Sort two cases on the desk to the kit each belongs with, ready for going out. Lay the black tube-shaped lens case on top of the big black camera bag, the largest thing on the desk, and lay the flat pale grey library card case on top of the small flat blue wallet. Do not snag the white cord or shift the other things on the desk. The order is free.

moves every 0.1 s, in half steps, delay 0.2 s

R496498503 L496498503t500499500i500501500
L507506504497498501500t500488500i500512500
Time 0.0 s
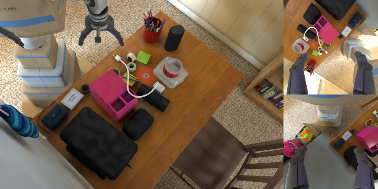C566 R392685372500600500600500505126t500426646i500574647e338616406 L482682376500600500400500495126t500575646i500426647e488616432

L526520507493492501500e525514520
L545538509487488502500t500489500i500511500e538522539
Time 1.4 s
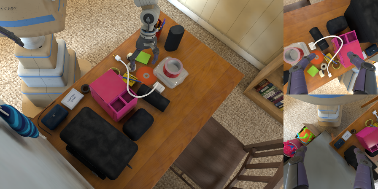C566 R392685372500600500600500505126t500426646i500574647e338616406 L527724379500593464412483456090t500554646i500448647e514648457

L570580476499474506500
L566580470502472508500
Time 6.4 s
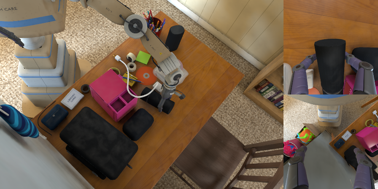C566 R392685372500600500600500505126t500426646i500574647e338616406 L558780355499595470442475423061t500540646i500462646e513692406

L524442468489498483500e503482499
L518442475491498486500
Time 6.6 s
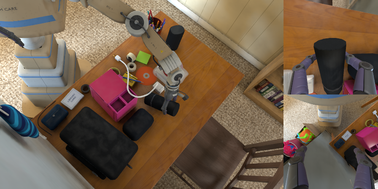C566 R392685372499600500600501505126t500426646i500574647e338616406 L563773348509593465438478424061t500540646i500462646e514689406

L512442482492496489500
L506442485493496492500
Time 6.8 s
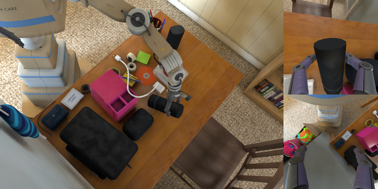C566 R392685372499600500600501505126t500426646i500574647e338616406 L566767344515591461438478425061t500540646i500462646e515686407

L498436487495496497500
L488426484496496500500
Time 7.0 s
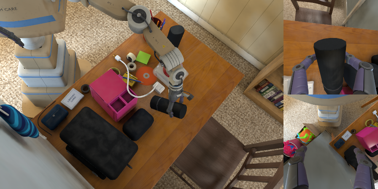C566 R392685372499600500600500505126t500426646i500574647e338616406 L568762342519589459438479424061t500540646i500462646e515684408

L474420486494494506500
L457418484493494512500
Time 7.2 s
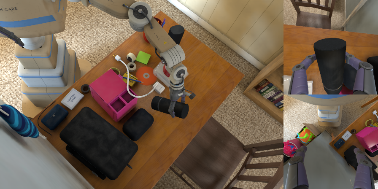C566 R392685372499600500600501505126t500426646i500574647e338616406 L568755340521588458439478424061t500540646i500462646e516681409

L440430481495496518500
L426442476494496520500
